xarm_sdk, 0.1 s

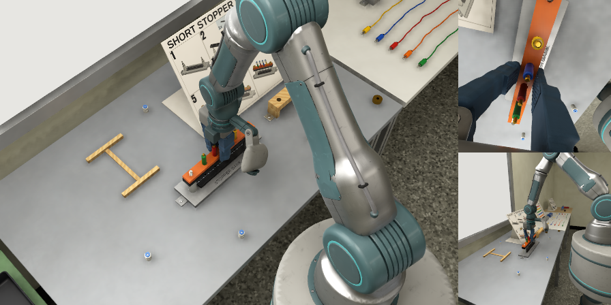R 491 -55 83, 0 0 -100, -99 -10 0, 25. Camera -98 416 1187, 43 -36 -82, -64 -77 0
arm.set_servo_cartesian([490.7, -55.2, 83.0, 179.7, -0.1, -84.1])
arm.set_gripper_position(237)

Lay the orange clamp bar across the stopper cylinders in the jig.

arm.set_servo_cartesian([490.0, -54.3, 82.8, 180.0, 0.2, -84.1])
arm.set_gripper_position(361)
